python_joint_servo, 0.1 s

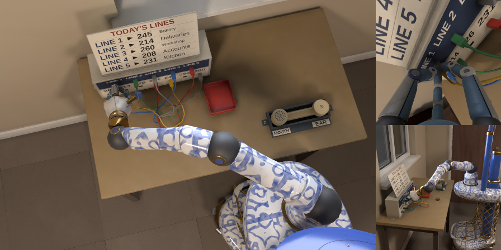R joints -47 69 29 50 88 -63 101, 600 529 130, 83 -2 -55, -55 0 -83, 4, tips 0 -2 144, 13 7 146, -13 6 146. Torso joints 515. Base. Camera 76 387 1510, 24 -5 -97, -23 -97 -1
arm.servo_j([-0.815, 1.198, 0.500, 0.879, 1.536, -1.095, 1.756])
arm.gripper.move(0.004)
arm.move_thumb(0.000, -0.002, 0.144)
arm.move_index(0.013, 0.007, 0.146)
arm.move_middle(-0.013, 0.006, 0.146)
torso.move(0.515)
base.move(0.000, 0.000, 0.000)

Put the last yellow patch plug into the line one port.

arm.servo_j([-0.813, 1.199, 0.498, 0.878, 1.533, -1.093, 1.759])
arm.move_thumb(0.000, 0.009, 0.137)
arm.move_index(-0.009, -0.005, 0.133)
arm.move_middle(0.009, -0.006, 0.132)
